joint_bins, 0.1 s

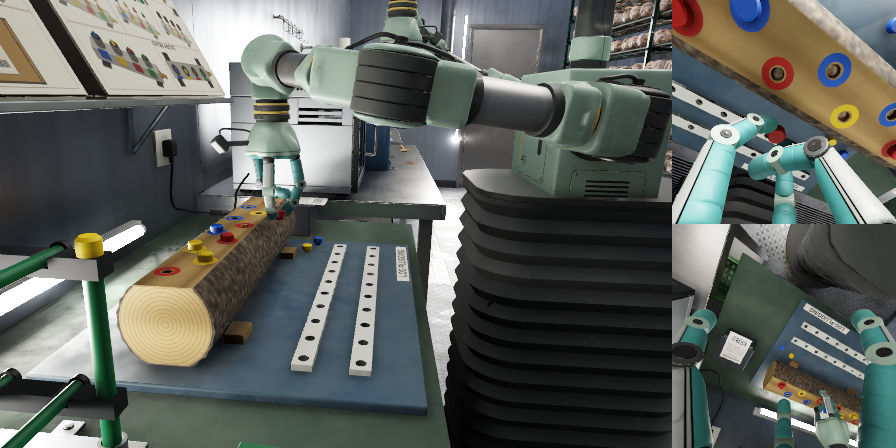R joints 119 31 -72 109 -110 142 123, 362 -124 338, 0 0 -100, 0 100 0, 142, tips 0 -82 147, 71 41 147, -71 41 147. L joints 98 27 -89 78 -124 119 -17, 572 157 137, -2 0 -100, 88 -48 -2, 25, tips 0 -26 111, 15 -8 147, -16 -8 147. Torso joints 324. Base. Camera 392 957 331, 9 -96 -26, -100 -10 2

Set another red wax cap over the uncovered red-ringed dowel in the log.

128 128 128 128 128 128 128 255 128 128 128 128 128 128 128 128 128 130 125 124 116 129 127 114 18 128 128 128 128 128 128 128 128 128 128 128 128 128
